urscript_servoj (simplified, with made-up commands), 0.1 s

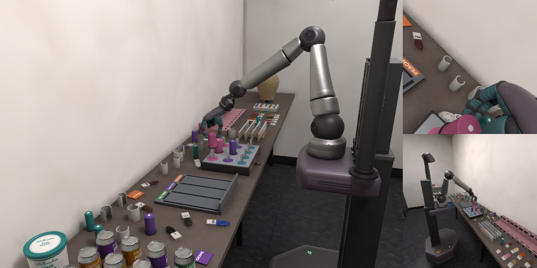R joints 59 28 54 111 -20 18 -8, 537 -65 155, -1 1 -100, 99 17 0, 33, tips 15 22 124, 24 70 126, 6 69 125, -10 43 56, -22 42 51. Torso joints 562. Base. Camera 104 1250 642, 33 -89 -33, -94 -34 -3
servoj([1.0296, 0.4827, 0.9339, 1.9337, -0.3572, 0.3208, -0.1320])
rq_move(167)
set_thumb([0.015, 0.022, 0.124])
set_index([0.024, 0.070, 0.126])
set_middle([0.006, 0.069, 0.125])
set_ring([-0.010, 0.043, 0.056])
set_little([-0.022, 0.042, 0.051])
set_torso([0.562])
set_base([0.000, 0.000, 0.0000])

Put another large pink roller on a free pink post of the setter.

servoj([0.9806, 0.5235, 0.8677, 1.9540, -0.3865, 0.2522, -0.1194])
rq_move(207)
set_thumb([0.016, 0.035, 0.121])
set_index([0.023, 0.062, 0.124])
set_middle([0.006, 0.064, 0.123])
set_ring([-0.011, 0.043, 0.055])
set_little([-0.021, 0.042, 0.051])
